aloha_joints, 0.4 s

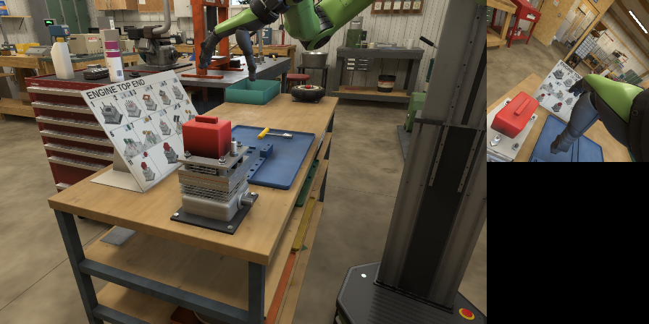R joints 11 48 108 -111 73, 435 -515 1142, -4 -19 -98, 17 -97 18, 96, tips 15 -15 121, 21 109 123, 4 109 124, -13 109 120. Torso joints 900. Base. Camera 1030 -109 1240, -78 -47 -42, -52 85 -1
[0.195, 0.830, 1.877, -1.939, 1.271, 1.00, 0.015, -0.015, 0.121, 0.021, 0.109, 0.123, 0.004, 0.109, 0.124, -0.013, 0.109, 0.120, 0.900, 0.000, 0.000, 0.000]

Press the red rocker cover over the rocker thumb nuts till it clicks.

done
